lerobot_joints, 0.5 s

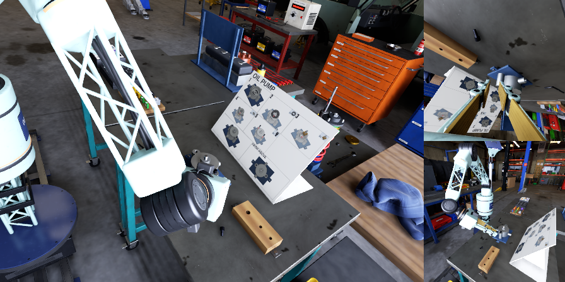R joints 70 57 82 56 71 38, 569 -710 89, 67 44 -60, -59 81 -7, 27. Torso joints 157. Base. Camera 197 -1081 631, 53 60 -61, 81 -56 16
{"j1.pos": 70.0, "j2.pos": 57.3, "j3.pos": 81.8, "j4.pos": 55.9, "j5.pos": 70.6, "j6.pos": 37.6, "grip.pos": 15, "t1.pos": 156.9, "forward.pos": 0.0, "left.pos": 0.0, "turn_left.pos": 0.0}

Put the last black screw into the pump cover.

{"j1.pos": 65.5, "j2.pos": 55.3, "j3.pos": 75.6, "j4.pos": 35.0, "j5.pos": 63.4, "j6.pos": 48.1, "grip.pos": 17, "t1.pos": 156.9, "forward.pos": 0.0, "left.pos": 0.1, "turn_left.pos": 0.0}
